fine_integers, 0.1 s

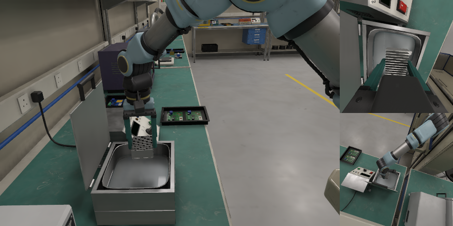R 668 -375 1019, 0 -1 -100, -100 -7 0, 59. Camera 566 254 1395, 3 -91 -40, -100 -1 -3
66795,-37453,101907,22948,-21336,36,5930

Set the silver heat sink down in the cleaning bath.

67599,-35542,98597,22389,-21996,-82,4961
